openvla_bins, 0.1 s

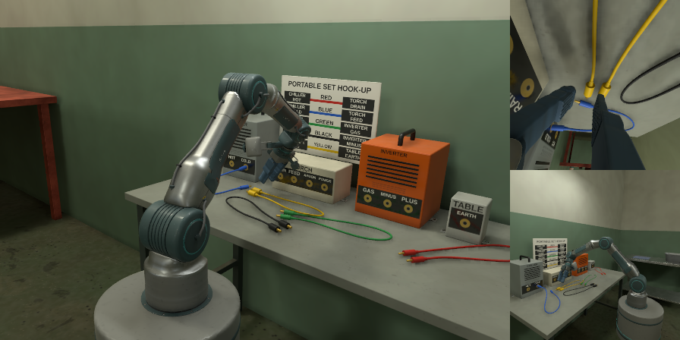R 32 34 1565, -46 72 52, -69 9 -72, 33. Base. Camera 1405, 2 -96 -29

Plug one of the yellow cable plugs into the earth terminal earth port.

124 132 132 128 128 128 93 128 128 128
